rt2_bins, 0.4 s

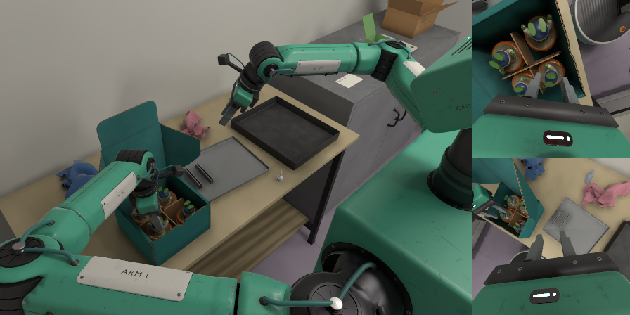R 641 -84 310, 34 33 -88, 65 -76 -3, 35. L 594 196 127, -7 -14 -99, -86 51 -1, 42. Base. Camera 31 467 906, 52 -52 -68, -68 -74 4

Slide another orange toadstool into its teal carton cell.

0 128 128 128 128 128 128 174 127 109 139 128 128 74 159 128 128 128
